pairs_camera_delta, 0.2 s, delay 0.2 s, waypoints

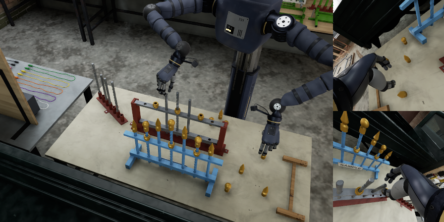R 1 -98 1393, -5 74 67, -73 43 -53, 23, tips 15 28 125, 24 66 125, 6 66 125, -10 40 66, -21 39 59. L 470 181 1372, 1 70 71, 31 -68 66, 40, tips 15 -19 124, 24 -74 125, 6 -74 125, -10 -40 66, -21 -39 59. Base. Camera 1252, -1 -70 -71

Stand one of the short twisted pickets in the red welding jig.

R: position x=-57 y=-32 z=+5 rotation rx=-0.1 ry=+0.0 rz=+0.1 grip=+3 thumb thumb_x=+0 thumb_y=-2 thumb_z=+0 index index_x=+0 index_y=+2 index_z=+0 middle middle_x=+0 middle_y=+2 middle_z=+0 ring ring_x=+0 ring_y=+0 ring_z=-1 little little_x=+0 little_y=+0 little_z=-1 | L: position x=+0 y=-1 z=+0 thumb thumb_x=+0 thumb_y=+0 thumb_z=+0 index index_x=+0 index_y=+1 index_z=+0 middle middle_x=+0 middle_y=+1 middle_z=+0 ring ring_x=+0 ring_y=+0 ring_z=+0 little little_x=+0 little_y=+0 little_z=+0 | base forward=+0 left=+0 turn_left=+0.1
